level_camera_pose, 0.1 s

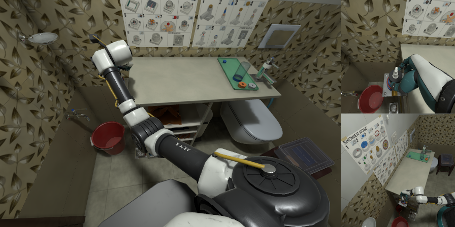R -250 396 578, -49 87 10, 20 0 98, 25, tips 16 19 124, 15 73 125, 6 45 63, -10 43 56, -22 42 50. Base. Head -34 45. Camera 474, 6 78 62, 100 -8 0
R437599394451587510520500598025t500500500i500500500m500500500r500500500l500500500 B500500500 E500500

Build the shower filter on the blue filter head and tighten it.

R438599394451587510520500598029t500496500i501504500m500499500r500499500l501500500
